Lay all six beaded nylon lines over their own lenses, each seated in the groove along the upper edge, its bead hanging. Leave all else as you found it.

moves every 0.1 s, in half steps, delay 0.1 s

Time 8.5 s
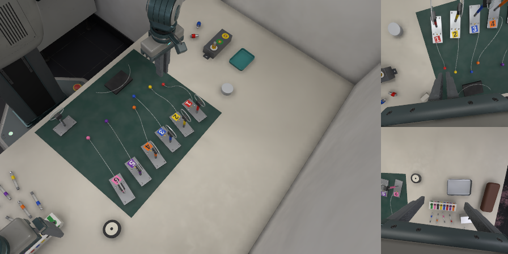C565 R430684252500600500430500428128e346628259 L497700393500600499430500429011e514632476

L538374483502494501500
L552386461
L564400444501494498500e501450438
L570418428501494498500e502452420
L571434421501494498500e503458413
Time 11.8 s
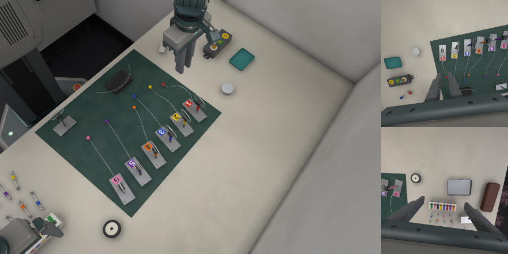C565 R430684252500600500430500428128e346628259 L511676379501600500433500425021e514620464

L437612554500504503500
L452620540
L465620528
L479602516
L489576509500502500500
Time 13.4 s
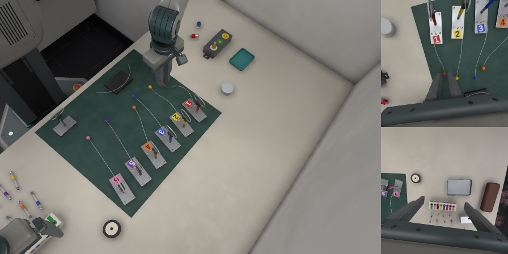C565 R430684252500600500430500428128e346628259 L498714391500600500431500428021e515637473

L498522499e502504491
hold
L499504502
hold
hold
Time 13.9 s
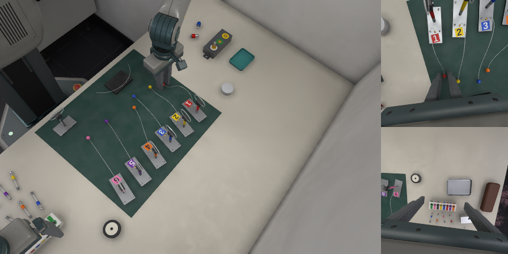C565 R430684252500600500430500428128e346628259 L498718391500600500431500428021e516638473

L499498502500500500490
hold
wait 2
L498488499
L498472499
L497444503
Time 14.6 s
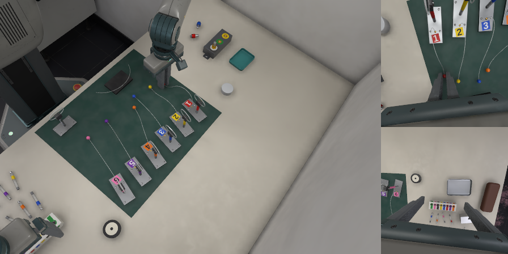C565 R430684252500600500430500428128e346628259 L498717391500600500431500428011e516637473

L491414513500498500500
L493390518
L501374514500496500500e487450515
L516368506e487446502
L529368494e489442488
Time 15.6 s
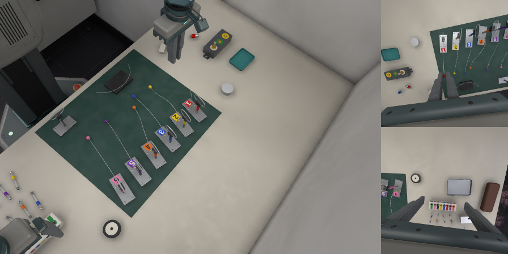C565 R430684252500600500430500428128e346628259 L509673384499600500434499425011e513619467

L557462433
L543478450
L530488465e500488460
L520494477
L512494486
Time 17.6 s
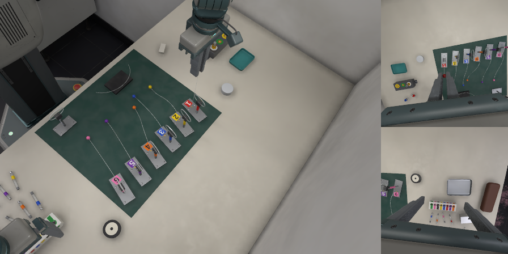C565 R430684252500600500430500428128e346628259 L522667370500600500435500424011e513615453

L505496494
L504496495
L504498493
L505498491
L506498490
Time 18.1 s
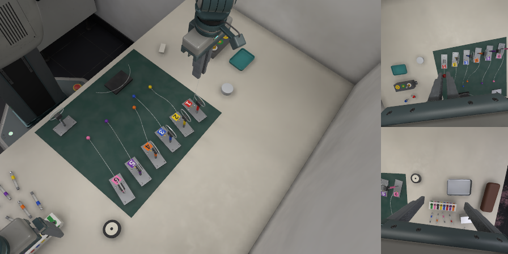C565 R430684252500600500430500428128e346628259 L523667368500600500435500424011e513615451

L507498492
L503498497
hold
hold
L504498495
L512500486
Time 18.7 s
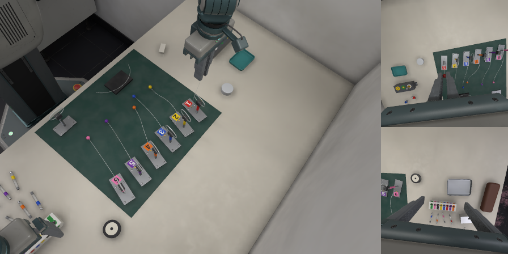C565 R430684252500600500430500428128e346628259 L524667367500600500435500424011e513615450

L522504474
L528508464
L535516456
L539522452498500499500
L540532453e500514442
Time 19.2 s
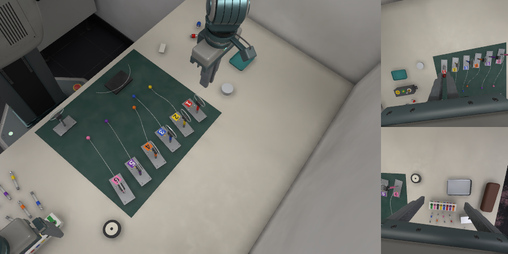C565 R430684252500600500430500428128e346628259 L529668361499600501435500424012e513616444

L539538455e499516443
L535546459
L533552462
L529558467
L525562471
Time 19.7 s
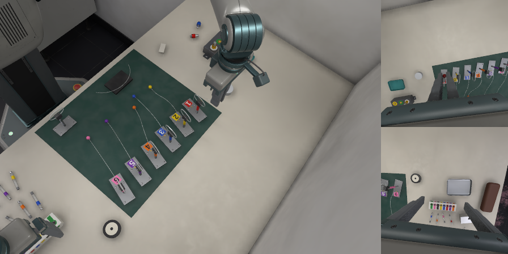C565 R430684252500600500430500428128e346628259 L538677351499600500435500424012e514620433

L518566479
L515568486
L508582491e506538487
L503568497
L493562508
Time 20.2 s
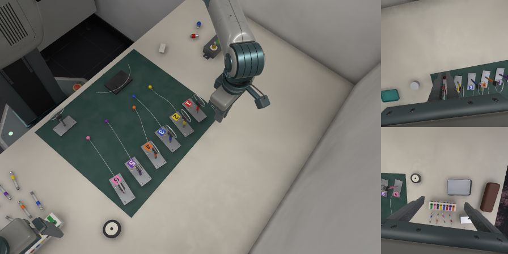C565 R430684252500600500430500428128e346628259 L542692347500600500435500424011e515628428

L488558514
L483556520
L480552523
L478542526
L475536529
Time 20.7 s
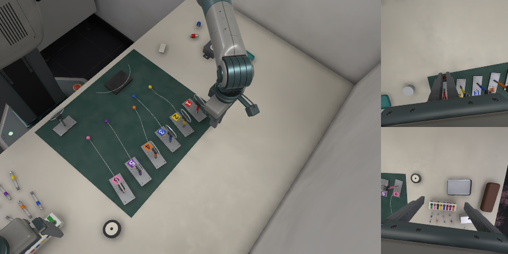C565 R430684252500600500430500428128e346628259 L539706349500600500434500424011e517634433

L475526529
L477520527e503504524
L479510524
L479504521
hold
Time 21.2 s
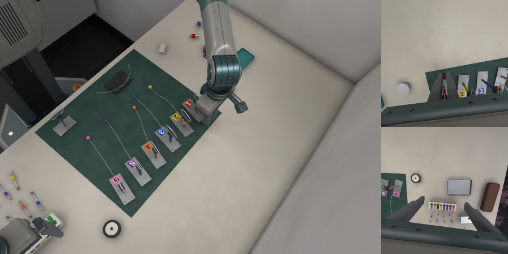C565 R430684252500600500430500428128e346628259 L535712355500600500435500424011e518635439

hold
L497498503
hold
hold
L505492494
L513486485
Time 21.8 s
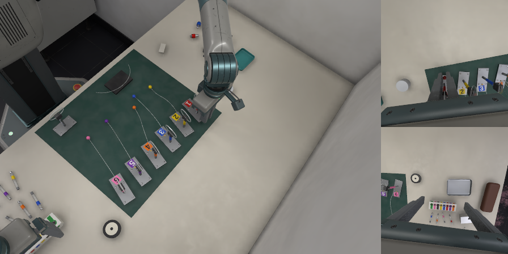C565 R430684252500600500430500428128e346628259 L534712356500600500435500424011e518635440

L521478479
L525470480
L528456489
L527442499
L525428514
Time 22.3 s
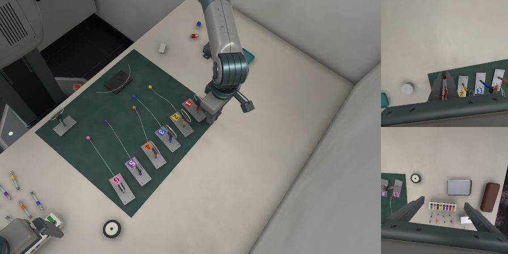C565 R430684252500600500430500428128e346628259 L539706353500600500435500424011e517634436

L520416525e493462508
L510406540
L497400556
L477404570
L458414580
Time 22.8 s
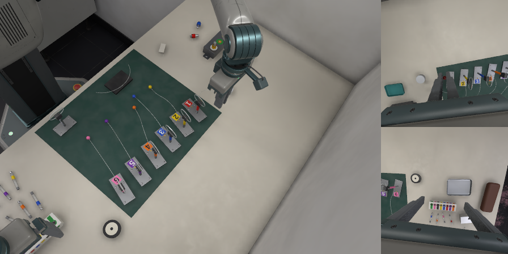C565 R430684252500600500430500428128e346628259 L542688360500600500435500424011e516626440

L438430584e492470580
L424446585
L410464583
L401482581
L401506578
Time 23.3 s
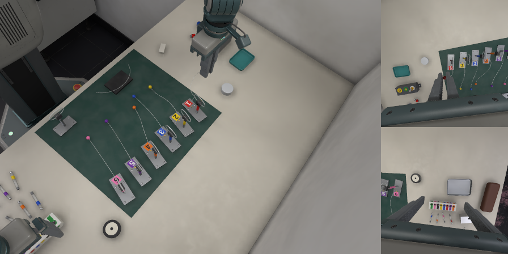C565 R430684252500600500430500428128e346628259 L526675379501600499435500424011e514621463

L404528575e491518572
L407550571e492526567
L411566566e492528559
L416580557
L423590550
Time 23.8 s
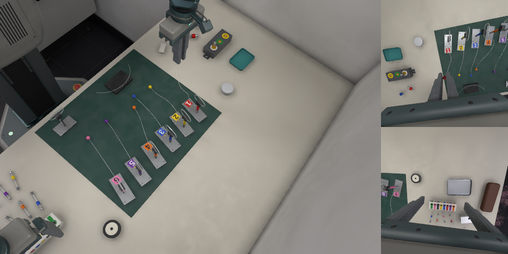C565 R430684252500600500430500428128e346628259 L509683392501600499435500424011e512624476

L431600541
L439606534
L449612522
L457610513
L470592504e509534487
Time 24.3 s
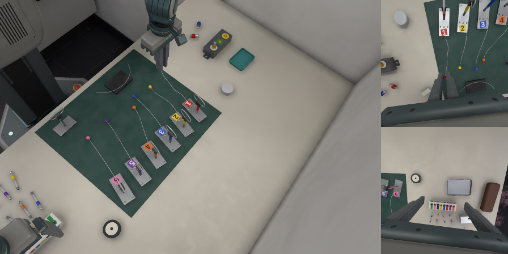C565 R430684252500600500430500428128e346628259 L495708400501600500435500424011e513636483

L479570500e507522485
L489540498
hold
hold
hold
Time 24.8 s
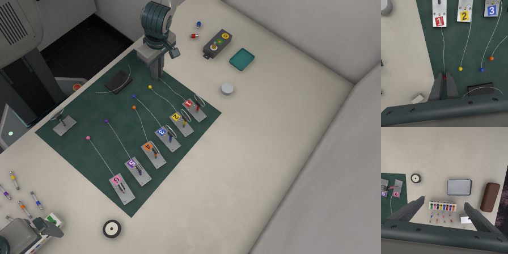C565 R430684252500600500430500428128e346628259 L492717400500600500435500424011e513639481

hold
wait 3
L497498500500506500516
L497498500500512500500
L497488500500516500500
L499474502500516500500
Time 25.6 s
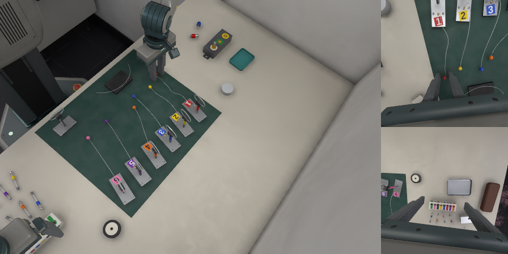C565 R430684252500600500430500428128e346628259 L492717400500600500432500427028e513639481

L496462505500516500500
L495456506500516500500
L492468506500512500500
L495482503
hold
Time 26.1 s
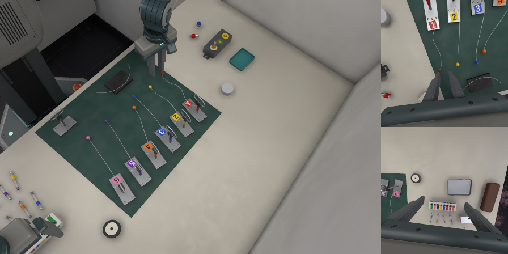C565 R430684252500600500430500428128e346628259 L492711400500600500424500435027e513637483

hold
hold
hold
hold
L499498502
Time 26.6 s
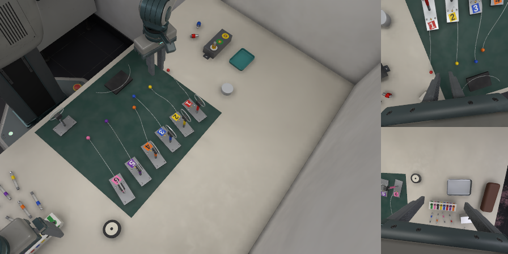C565 R430684252500600500430500428128e346628259 L492711400500600500424500435027e513637483

hold
hold
hold
hold
hold
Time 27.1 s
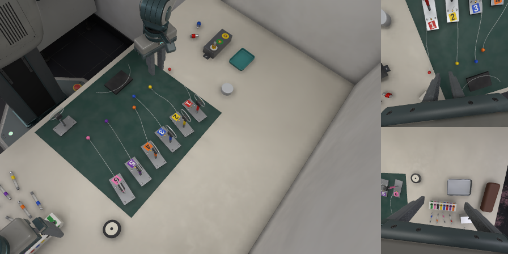C565 R430684252500600500430500428128e346628259 L492710401500600500424500435027e513637483

hold
hold
hold
hold
hold
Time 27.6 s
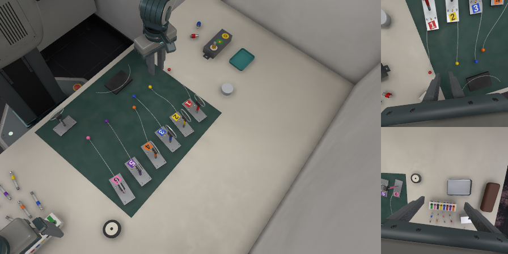C565 R430684252500600500430500428128e346628259 L492710401500600500424500435027e513637483

hold
hold
hold
hold
hold
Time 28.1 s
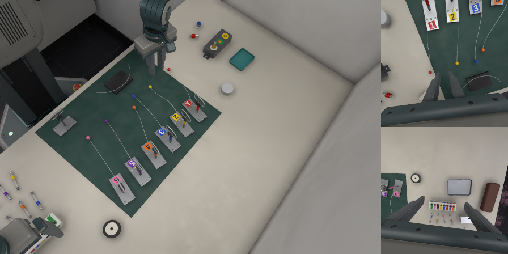C565 R430684252500600500430500428128e346628259 L492710401500600500424500435027e513637483

hold
hold
hold
hold
hold
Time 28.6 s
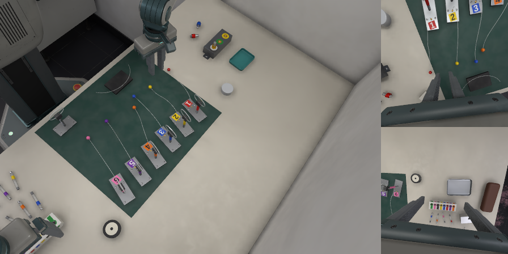C565 R430684252500600500430500428128e346628259 L492711401500600500424500435027e513637483

L509494505500498500494
L521490513500496500500
L540490524500494500500
L554494533500494500500
L551502533
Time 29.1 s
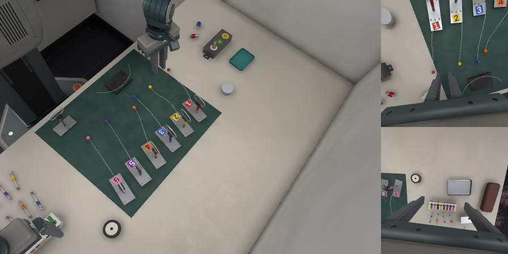C565 R430684252500600500430500428128e346628259 L495710402500600500425500434021e512637486

L539510525
L522510514
hold
hold
hold
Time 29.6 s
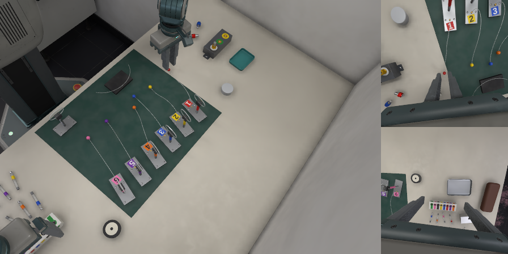C565 R430684252500600500430500428128e346628259 L503711407499600500426499432021e510640492

hold
L496502502500490500500
L496508502500480500500
L496514502500474500500e501498496
L497520500501474498500
L498526499501482498500
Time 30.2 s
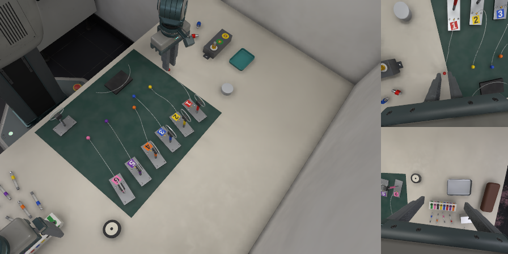C565 R430684252500600500430500428128e346628259 L503712407499600500432500426021e510640492

L497530500
L499524502
L499516502
hold
L497502500
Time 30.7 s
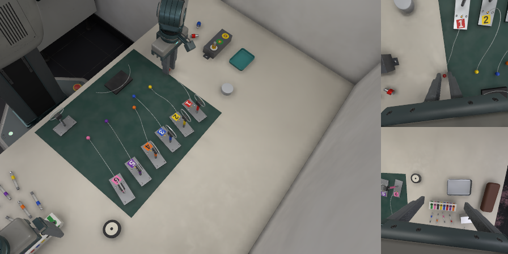C565 R430684252500600500430500428128e346628259 L503718407500600501438500421021e510641491

L497500500498500499489
hold
hold
L499500502
L499498502
L500482500
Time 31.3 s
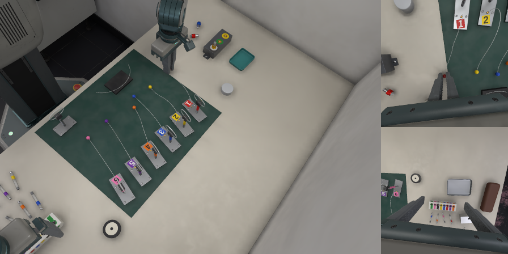C565 R430684252500600500430500428128e346628259 L503718407500600500439500421011e510641491

L498460499
L497424492
L495394485500502500500
L495376472e506446466
L497370458502504501500e510438451
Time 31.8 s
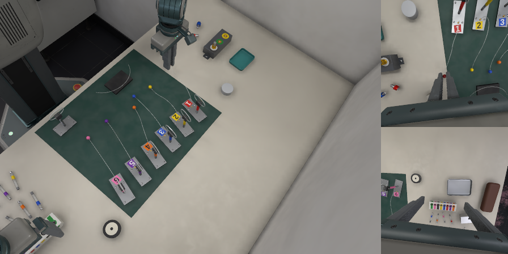C565 R430684252500600500430500428128e346628259 L502705405500600500438500421011e510636490

L503374442e513432432
L513380430500504500500e512432421
L529392420500504500500e512436413
L543404413500504500500e510442406
L557418409500504500500e508448399
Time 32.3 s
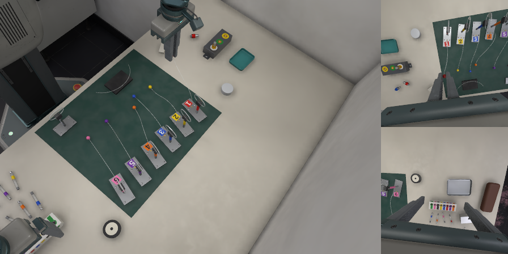C565 R430684252500600500430500428128e346628259 L505682393500600500436500423011e512625478

L565432409
L562450419
L553466435
L539482455
L526490470
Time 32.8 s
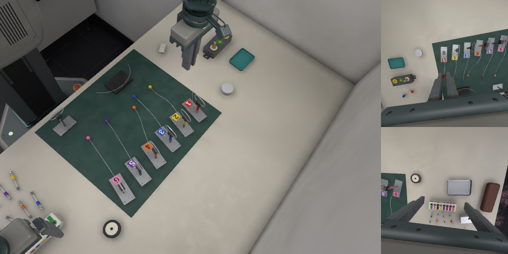C565 R430684252500600500430500428128e346628259 L517668375499600500435499424011e513616459

L516496482
L510498488
L505498494
hold
hold
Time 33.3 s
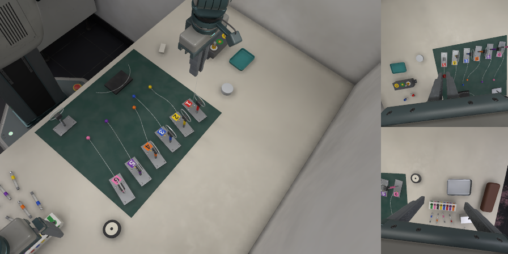C565 R430684252500600500430500428128e346628259 L521667371499600500435500424011e513616454

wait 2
L500498500
L501498498
L504498495
L504498495
L505498494
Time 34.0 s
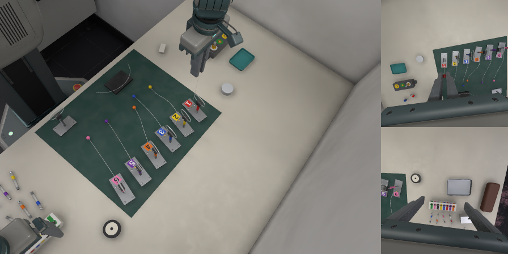C565 R430684252500600500430500428128e346628259 L522667370500600500435500424011e513616454

L505498494
L505498494
L505498491
L506498490
hold
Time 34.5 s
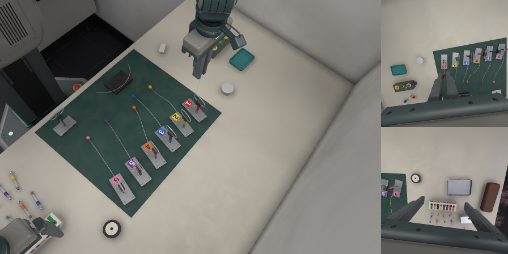C565 R430684252500600500430500428128e346628259 L524667368500600500435500424011e513616451

hold
hold
hold
L504498495
L510498488
L515498479
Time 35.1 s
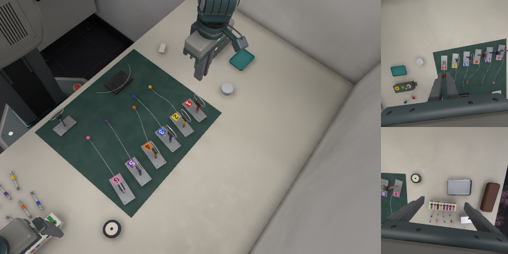C565 R430684252500600500430500428128e346628259 L525667367500600500435500424011e513616450

L519500474
L525502471
L527506468e498498459
L527510468
L526514467
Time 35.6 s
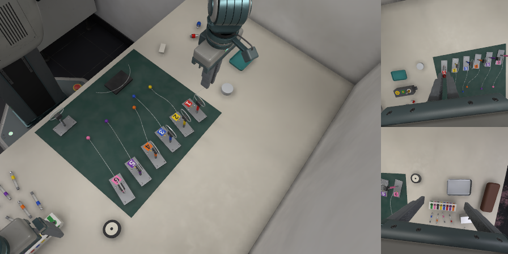C565 R430684252500600500430500428128e346628259 L530669360499600500435500424012e513616443

L526518470
L526522470
L525524471
L522526474
L520524477
